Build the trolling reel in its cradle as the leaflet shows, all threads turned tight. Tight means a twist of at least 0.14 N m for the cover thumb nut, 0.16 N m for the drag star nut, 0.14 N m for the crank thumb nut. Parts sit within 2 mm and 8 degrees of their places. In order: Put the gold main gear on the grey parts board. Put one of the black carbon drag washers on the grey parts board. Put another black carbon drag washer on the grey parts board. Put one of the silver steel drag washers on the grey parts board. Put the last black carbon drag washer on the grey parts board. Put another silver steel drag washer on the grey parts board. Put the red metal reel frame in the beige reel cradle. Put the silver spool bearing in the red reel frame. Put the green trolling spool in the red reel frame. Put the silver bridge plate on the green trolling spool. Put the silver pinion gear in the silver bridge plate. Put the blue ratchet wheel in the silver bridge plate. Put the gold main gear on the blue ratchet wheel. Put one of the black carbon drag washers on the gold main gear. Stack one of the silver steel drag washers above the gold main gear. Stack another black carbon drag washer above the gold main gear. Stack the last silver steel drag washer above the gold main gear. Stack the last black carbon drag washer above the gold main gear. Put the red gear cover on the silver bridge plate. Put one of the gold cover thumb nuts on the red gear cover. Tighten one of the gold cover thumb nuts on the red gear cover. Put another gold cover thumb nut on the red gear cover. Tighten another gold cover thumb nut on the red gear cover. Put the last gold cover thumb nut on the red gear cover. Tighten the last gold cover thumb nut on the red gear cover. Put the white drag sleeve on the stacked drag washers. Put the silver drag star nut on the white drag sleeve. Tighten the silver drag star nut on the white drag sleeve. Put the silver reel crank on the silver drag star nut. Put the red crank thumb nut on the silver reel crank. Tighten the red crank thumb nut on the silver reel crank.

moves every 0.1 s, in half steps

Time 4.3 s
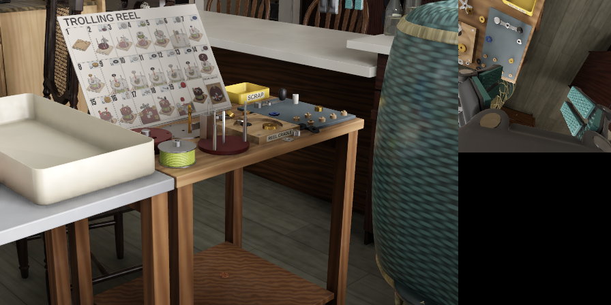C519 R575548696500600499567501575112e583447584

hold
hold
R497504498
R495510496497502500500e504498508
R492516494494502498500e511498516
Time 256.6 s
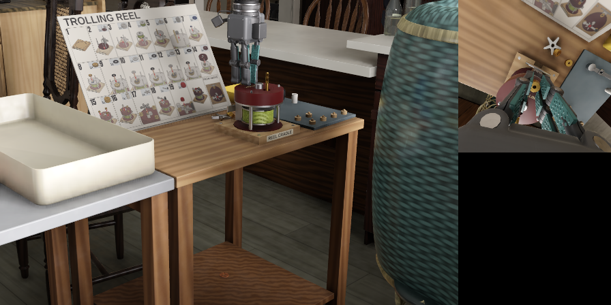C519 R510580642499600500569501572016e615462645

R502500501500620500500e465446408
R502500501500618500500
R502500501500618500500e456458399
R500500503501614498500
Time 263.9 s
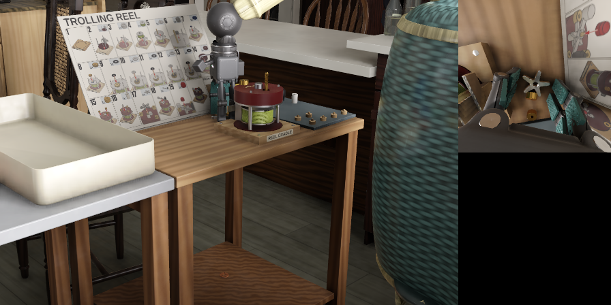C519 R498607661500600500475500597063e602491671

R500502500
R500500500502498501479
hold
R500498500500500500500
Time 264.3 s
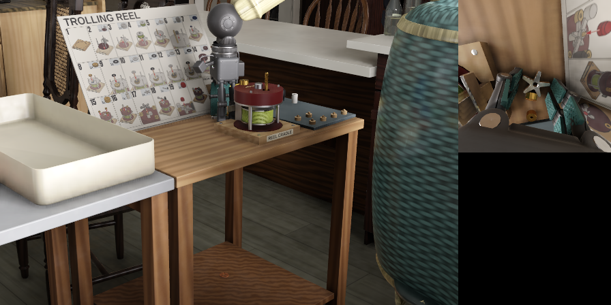C519 R498608660500600500474500596050e602490671

R500500500
hold
hold
hold
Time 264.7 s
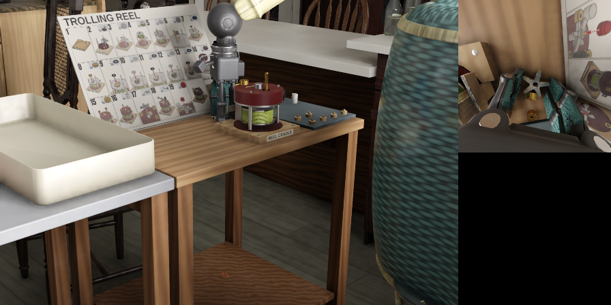C519 R498608661500600500474500597050e602490671

hold
R497500498e498506503
R495500496
R492500494
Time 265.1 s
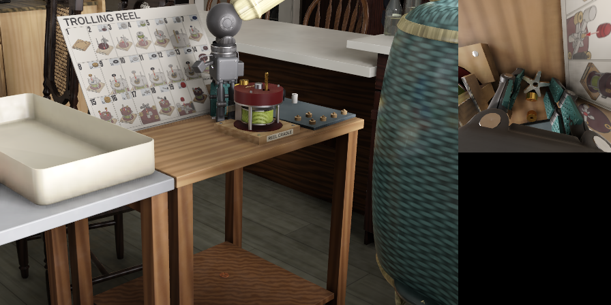C519 R497608660500600500474500597050e602491671

R492500491
R490500490
R488500489
R483500487
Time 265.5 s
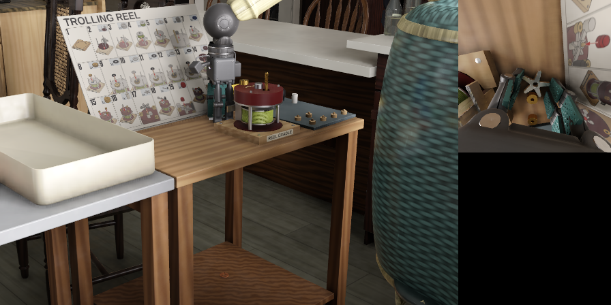C519 R495608658500600500474500597050e600491670

R481500483
R481500483
R482500484
R485500486
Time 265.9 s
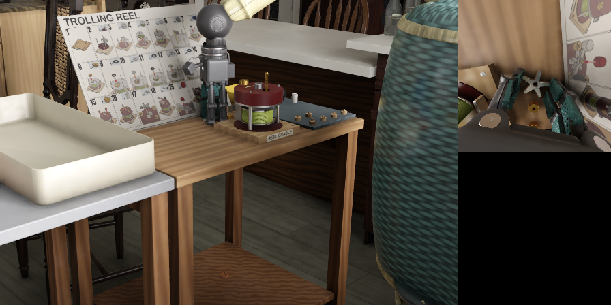C519 R491608655500600500474500597050e595490668

R490500490
R494500495
R498500499500500500510e499506504
hold
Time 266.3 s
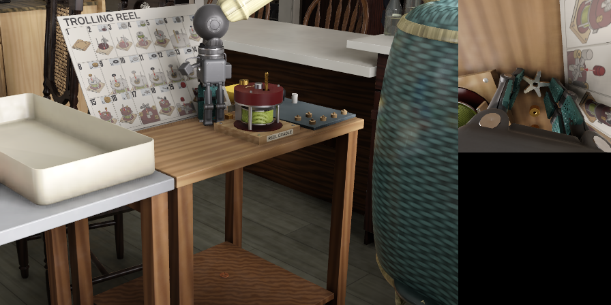C519 R490608654500600500474500597056e594491668

hold
hold
hold
hold
R500476500
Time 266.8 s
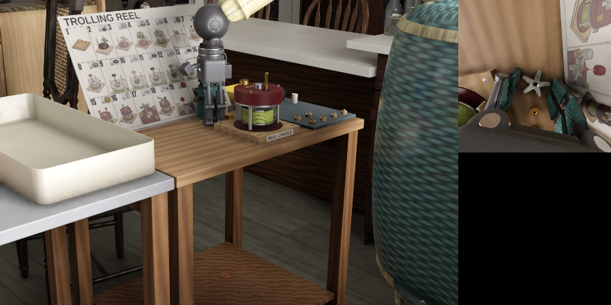C519 R490608654500600500474500597060e594491668

R500454500500498500480
R508444503500492500500
R520452510500484500500e540492508
R541462526500466500500e560504523
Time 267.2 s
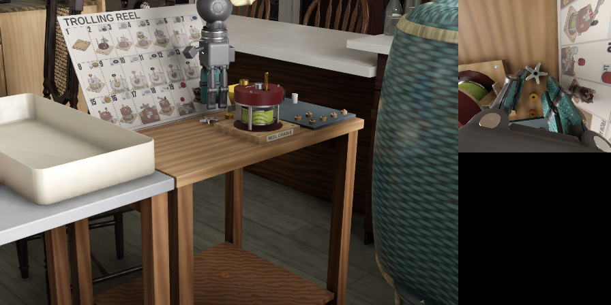C519 R493597655500600500465500594040e600488668

R555476534500452500500e570516533
R547506528501458498500e551522532
R528534516501474498500
R510540507
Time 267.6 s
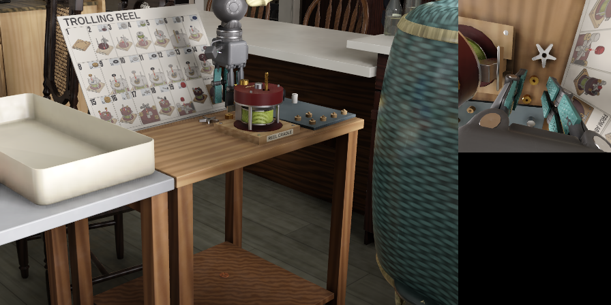C519 R501599661500600500442500582040e610492674

R503528500
R501512498500500500500
hold
hold
hold
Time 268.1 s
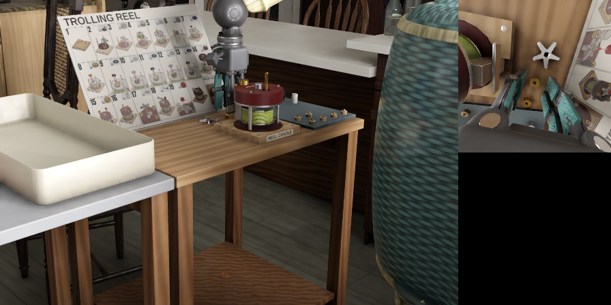C519 R501602661500600500442500582040e610493675

R498500499
hold
hold
hold
R500514500500500500491
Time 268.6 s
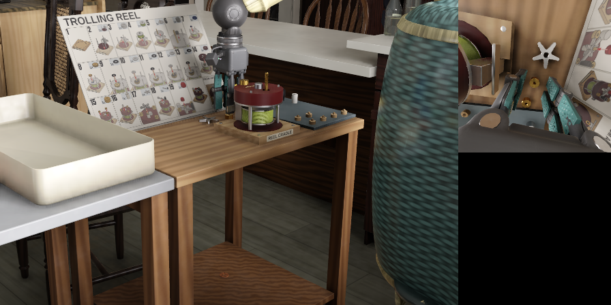C519 R501602661500600500442500582040e609493675

R500526500
R500526500
R500514500
R500504500
